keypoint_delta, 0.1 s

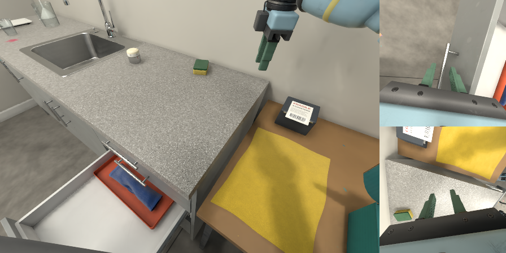R 198 204 432, -1 100 0, -12 0 -99, 36. L -567 764 -34, -6 91 41, 55 -32 77, 34. Base. Head 7 47. Camera 830, 0 73 68, 100 0 0

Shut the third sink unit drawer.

R500500500 L499517508500500500500500500 B500500500 E500501
